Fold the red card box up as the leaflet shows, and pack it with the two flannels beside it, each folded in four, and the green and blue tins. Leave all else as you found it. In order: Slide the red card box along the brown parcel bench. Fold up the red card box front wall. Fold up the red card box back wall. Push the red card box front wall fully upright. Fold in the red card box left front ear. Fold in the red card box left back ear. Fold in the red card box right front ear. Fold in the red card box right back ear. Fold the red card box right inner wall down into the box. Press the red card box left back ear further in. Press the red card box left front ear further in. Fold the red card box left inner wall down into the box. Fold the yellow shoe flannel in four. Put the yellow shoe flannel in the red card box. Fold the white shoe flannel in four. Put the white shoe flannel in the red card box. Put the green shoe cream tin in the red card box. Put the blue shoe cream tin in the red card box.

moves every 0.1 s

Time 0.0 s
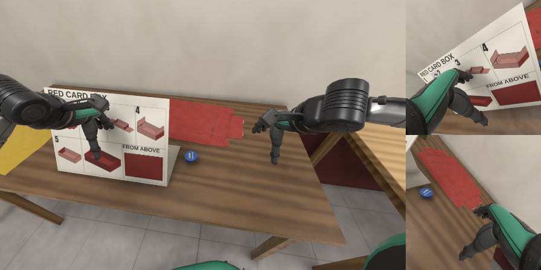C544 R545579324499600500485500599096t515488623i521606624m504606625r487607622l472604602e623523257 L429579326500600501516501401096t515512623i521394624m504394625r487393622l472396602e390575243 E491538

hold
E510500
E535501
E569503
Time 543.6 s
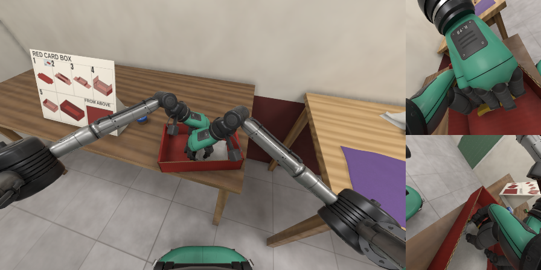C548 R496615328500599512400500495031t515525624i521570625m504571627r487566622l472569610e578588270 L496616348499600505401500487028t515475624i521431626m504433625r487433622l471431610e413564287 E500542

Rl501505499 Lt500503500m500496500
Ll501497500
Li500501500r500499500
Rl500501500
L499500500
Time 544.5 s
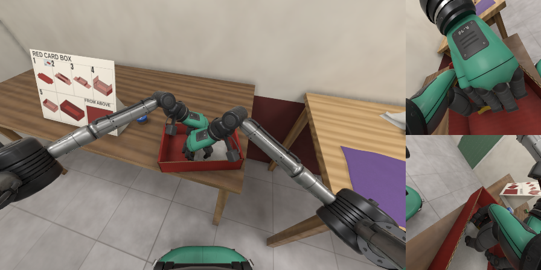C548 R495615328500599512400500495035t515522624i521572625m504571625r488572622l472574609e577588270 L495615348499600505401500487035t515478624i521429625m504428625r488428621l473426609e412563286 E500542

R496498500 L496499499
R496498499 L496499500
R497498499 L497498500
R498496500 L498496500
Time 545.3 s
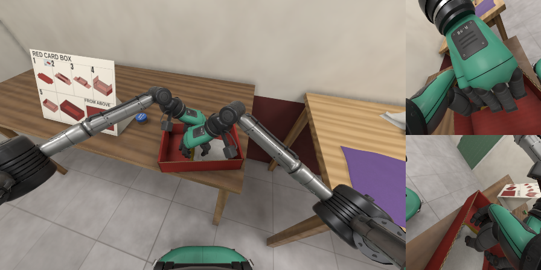C548 R493611328499599512400500495035t515522624i521572625m504571625r488572622l472574609e575587272 L493612348499600505401500487035t515478624i521429625m504428625r488428621l473426609e410562286 E500542

R500477500 L500477500e496488503
R500475500 L500475500
R500474500 L500474500
R500481499 L500481500
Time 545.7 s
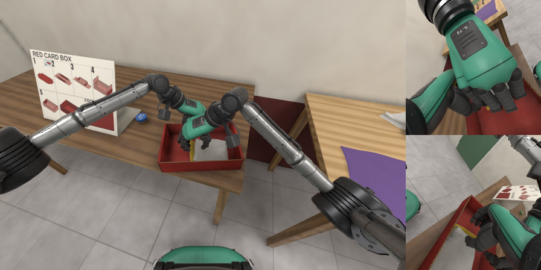C548 R493600328499599512400500495035t515522624i521572625m504571625r488572622l472574609e575584276 L493600348499600505401500487035t515478624i521429625m504428625r488428621l473426609e409557288 E500542

R500490500 L500491500
hold
hold
hold
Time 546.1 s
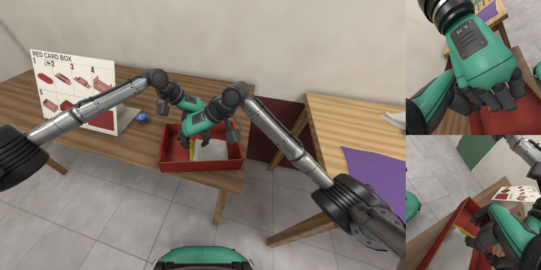C548 R493597328500599512400500495035t515522624i521572625m504571625r488572622l472574609e575583276 L493598348499600505401500487035t515478624i521429625m504428625r488428621l473426609e409556288 E500542

R510494499 L493494501
R520488499 L485489502500499500500
R529487500499503500500e516499494 L479487503500498499500
R533489502498505501500 L475489502500496499500
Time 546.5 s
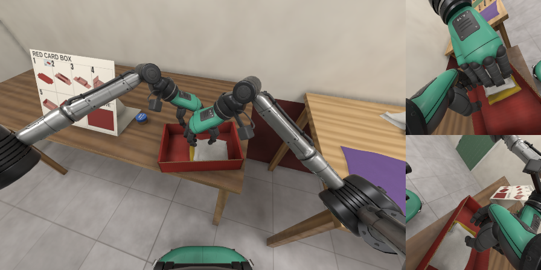C548 R500593328500599512400500496035t515522624i521572625m504571625r488572622l472574609e579582275 L487594349500600506401501485035t515478624i521429625m504428625r488428621l473426609e406555286 E500542

R537490504497507501500 L472490502500494500500
R538490506497508500500 L471490502500491500500
R538493507497508500500 L471491502499490500500
R537495509497508500500 L472493501500491500500
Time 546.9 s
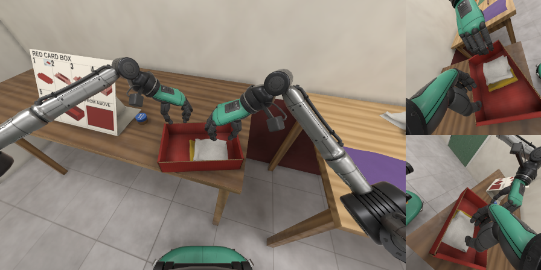C548 R517590330499600508400499507035t515522624i521572625m504571625r488572622l472574609e588581271 L475590350500600505404501473035t515478624i521429625m504428625r488428621l473426609e398553281 E500542

R534496510497507500500 L474495501500492500500e483493487
R528498508498506500500 L478497500500493500500e486493489
R516499505 L488498500
L496499500
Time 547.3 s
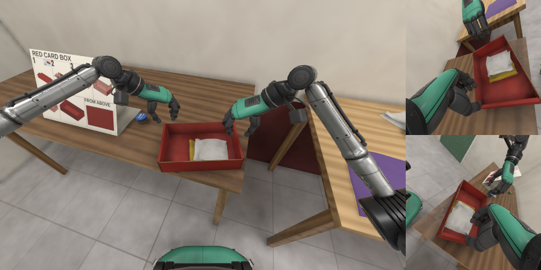C548 R528588333499600505401498516035t515522624i521572625m504571625r488572622l472574609e594579268 L466588350499600506407501464035t515478624i521429625m504428625r488428621l473426609e392551276 E500542

hold
hold
R504499498500504500500t500497500i500504500m500504500r500503500l500504500 L493498497499495499500t500503500i500497500m500497500r500497500l500496500
R508498496500508500500t500491500i500509500m500510500r500509500l501507500 L485496494499491499500t500509500i500491500m500491500r500491500l500492500
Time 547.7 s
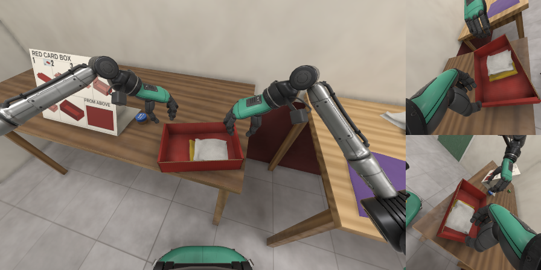C548 R530588333500600505402499520039t515520624i521574625m504574625r488574622l472576609e594579267 L464588349500600505408502460038t515480624i521427625m504427625r488426621l472424609e391551275 E500542

R510497494500510500500t500486500i500514500m500514500r500513500l500514500 L479495492499488500500t500514500i500486500m500486500r500486500l500486500
R511497493499510500500t500485500i500514500m500515500r500514500l501512500 L477495490499487500500t500516500i500484500m500484500r500484500l500486499
R513496494499511500500r500510499 L475495489499486500500t500513500i500488500m500488500r500488500l500490498
R514496494500512501500l500503499 L474495488498485500500i500493500r500493500l500495498
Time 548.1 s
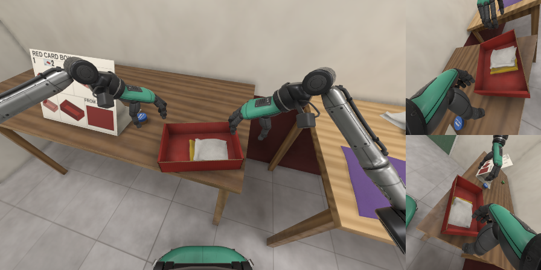C548 R535587330500600504407499535070t515504624i521589625m504590625r488590622l473590609e599579263 L454586345499600503418501442073t515497625i521409625m504409625r488409622l472408608e384548267 E500542

R514496493500514501500l499503499 L472495486498484499500
R515496492499514500500i500501500 L470495484498483499500
R515496492499514500500 L468495483499482500500
R516496493499515500500e508500484 L467495482499482500500
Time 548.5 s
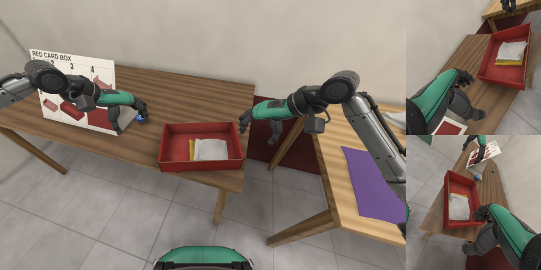C548 R541585327500600503416498555072t515503624i521590625m504590625r488591621l472592608e604579255 L440584338500600501436501423077t515499624i521408625m504408625r488407622l473410609e376543254 E500542

R517496493499516500500 L467496480498482500500
R517496492500516500500 L467496478499481500500
R517496492500515500500 L467497477500481500500
R517496492499515500500 L466497476500481500500
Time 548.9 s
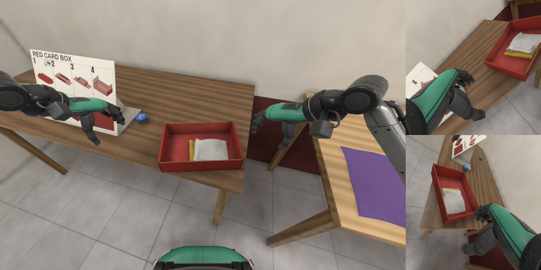C548 R548584324500600503430498571072t515503624i521590625m504591625r488591621l472592608e607579248 L428583330500600501457501410077t515499624i521408625m504408625r488407622l473410609e371533237 E500542

R516496492499515500500 L467497475499482500500
R515496492499514500500 L468497474499483500500
R515496493499513500500 L470497474499484500500e505478463
R514496494499513500500 L471498474500484500500e508482464
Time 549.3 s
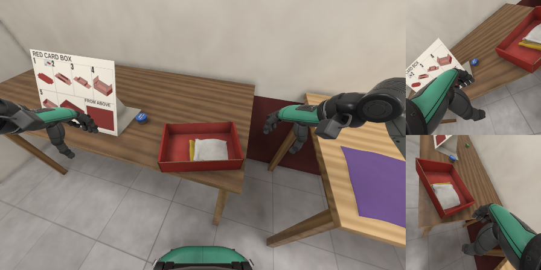C548 R556582321500600501449499586072t515503624i521590625m504591625r488591621l472592608e610578242 L412582317500600500485500401077t515499624i521408625m504408625r488407622l473410609e371522220 E500542

R513497495500512500500 L473499476500485501500
R512497494500511500500 L475499477499487500500
R511497495499510500500 L478499478499488500500
R509498496499508500500 L481499481500490500500
